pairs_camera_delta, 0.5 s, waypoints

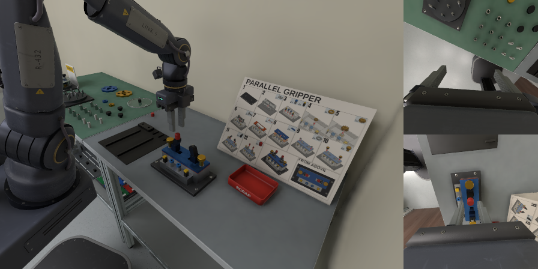R -79 -30 657, -3 85 53, 65 -39 65, 30. L -698 -279 893, -4 85 53, 94 21 -28, 110. Base. Camera 494, 4 -85 -53

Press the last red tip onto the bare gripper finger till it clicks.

R: position x=-48 y=-54 z=+94 rotation rx=-0.1 ry=+0.5 rz=+0.7 | L: position x=+0 y=+0 z=+0 | base forward=+0 left=+0 turn_left=+0.0
